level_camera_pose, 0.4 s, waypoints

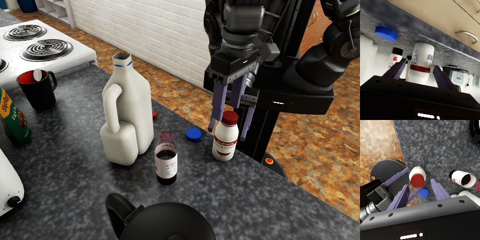R 119 353 463, -1 100 -4, -70 -3 -72, 61. L 137 445 480, -34 39 -85, 93 0 -37, 78. Camera 512, 1 65 76, 100 -2 0
R530588366499600496430497428061 L534611370466539415593500463078

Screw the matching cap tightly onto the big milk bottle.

R513584378498598481475481405110 L524611382461564434586500450071
